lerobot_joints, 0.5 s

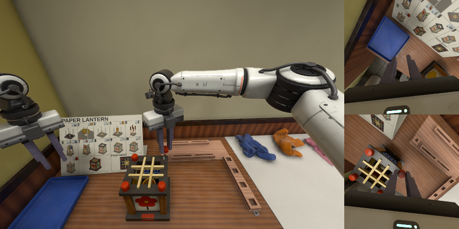R joints 108 22 -103 83 -72 86 -138, 505 -95 1019, 0 0 -100, 28 -96 0, 24. L joints 106 42 -100 78 -79 93 -112, 540 280 1026, -1 0 -100, 55 -84 0, 32. Torso joints 380. Base. Camera 157 -24 1374, 83 -23 -50, -27 -96 0
{"right_j1.pos": 108.3, "right_j2.pos": 22.0, "right_j3.pos": -103.4, "right_j4.pos": 82.7, "right_j5.pos": -72.2, "right_j6.pos": 86.3, "right_j7.pos": -138.0, "right_grip.pos": 19, "left_j1.pos": 105.6, "left_j2.pos": 42.2, "left_j3.pos": -100.1, "left_j4.pos": 77.8, "left_j5.pos": -78.7, "left_j6.pos": 93.2, "left_j7.pos": -111.8, "left_grip.pos": 25, "t1.pos": 379.7, "forward.pos": 0.0, "left.pos": 0.0, "turn_left.pos": 0.0}

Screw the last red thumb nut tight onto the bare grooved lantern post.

{"right_j1.pos": 107.5, "right_j2.pos": 19.4, "right_j3.pos": -102.4, "right_j4.pos": 81.0, "right_j5.pos": -72.6, "right_j6.pos": 86.5, "right_j7.pos": -144.8, "right_grip.pos": 17, "left_j1.pos": 105.5, "left_j2.pos": 42.2, "left_j3.pos": -100.1, "left_j4.pos": 77.8, "left_j5.pos": -78.7, "left_j6.pos": 93.1, "left_j7.pos": -111.8, "left_grip.pos": 25, "t1.pos": 380.0, "forward.pos": 0.2, "left.pos": 0.0, "turn_left.pos": 0.0}
